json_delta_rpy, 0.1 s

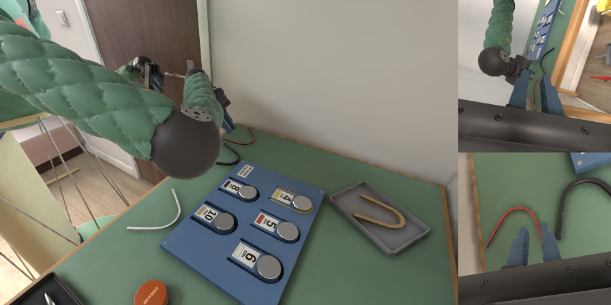R 694 -210 65, 42 -45 -79, -83 -54 -14, 19. L 495 48 167, 19 -96 -18, -22 14 -97, 18. Camera 402 -900 500, 31 75 -59, 92 -39 -1

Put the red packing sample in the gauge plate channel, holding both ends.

{"right": {"position": {"x": -8.3, "y": 14.7, "z": -2.1}, "rotation": {"roll": 0.1, "pitch": 2.9, "yaw": 0.9}}, "left": {"position": {"x": -0.5, "y": -1.6, "z": -2.3}, "rotation": {"roll": -0.2, "pitch": -3.7, "yaw": -0.7}}}
